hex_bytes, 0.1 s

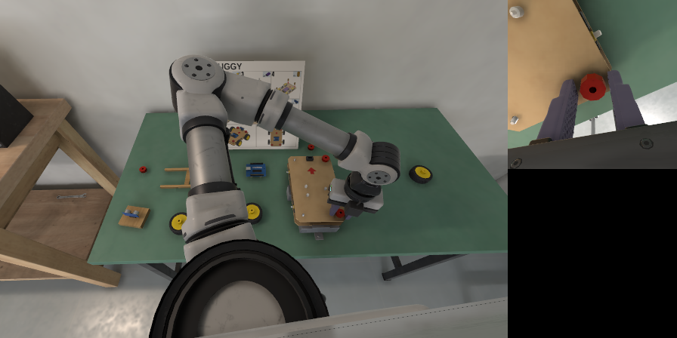R 237 551 249, 0 100 0, 97 0 -26, 31. Base. Head -7 54. Camera 633, 0 81 58, 100 0 0

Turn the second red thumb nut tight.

800800800801800551B73800800800800800
